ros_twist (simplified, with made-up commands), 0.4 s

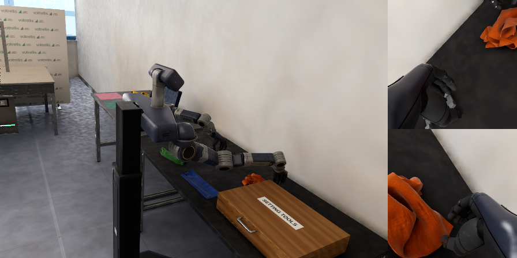R 718 -174 896, 0 1 -100, 82 58 0, 32, tips 15 24 124, 21 70 125, 4 70 125, -12 71 121, -27 73 110. L 513 151 983, -1 0 -100, -99 14 1, 32, tips 15 -24 124, 21 -70 125, 4 -71 126, -13 -71 122, -27 -73 110. Base. Camera -475 -1376 1799, 43 83 -35, 90 -43 8

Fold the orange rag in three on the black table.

right_twist: {linear: {x: -0.003, y: -0.005, z: -0.020}, angular: {x: -0.01, y: 0.00, z: -0.20}}
right_gripper: {position: 0.032}
right_thumb: {thumb_x: 0.000, thumb_y: 0.000, thumb_z: 0.000}
right_index: {index_x: 0.000, index_y: 0.000, index_z: 0.000}
right_middle: {middle_x: 0.000, middle_y: 0.000, middle_z: 0.000}
right_ring: {ring_x: 0.000, ring_y: 0.000, ring_z: 0.000}
right_little: {little_x: 0.000, little_y: 0.000, little_z: 0.000}
left_twist: {linear: {x: 0.000, y: 0.000, z: 0.000}, angular: {x: 0.00, y: 0.00, z: 0.00}}
left_gripper: {position: 0.032}
left_thumb: {thumb_x: 0.000, thumb_y: 0.000, thumb_z: 0.000}
left_index: {index_x: 0.000, index_y: 0.000, index_z: 0.000}
left_middle: {middle_x: 0.000, middle_y: 0.000, middle_z: 0.000}
left_ring: {ring_x: 0.000, ring_y: 0.000, ring_z: 0.000}
left_little: {little_x: 0.000, little_y: 0.000, little_z: 0.000}
cmd_vel: {linear: {x: 0.000, y: 0.000}, angular: {z: 0.000}}
